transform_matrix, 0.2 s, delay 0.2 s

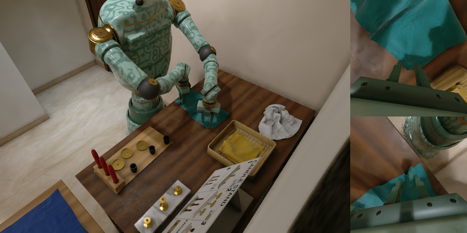R 307 39 34, 0 0 -100, -88 48 0, 34. L 516 -1 34, -1 1 -100, 88 47 0, 33. Base. Camera 943 -691 897, -48 50 -72, 74 67 -2
right matrix: -0.481 -0.877 -0.001 0.307 -0.877 0.481 0.001 0.039 0.000 0.002 -1.000 0.034; gripper: 0.034
left matrix: -0.472 0.881 -0.006 0.516 0.881 0.472 0.009 -0.001 0.011 -0.001 -1.000 0.034; gripper: 0.033
base: 0.000 0.000 0.000

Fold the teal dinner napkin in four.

right matrix: -0.481 -0.877 -0.001 0.305 -0.877 0.481 0.002 0.039 -0.001 0.002 -1.000 0.013
left matrix: -0.473 0.881 -0.005 0.514 0.881 0.473 0.008 -0.003 0.010 -0.001 -1.000 0.012
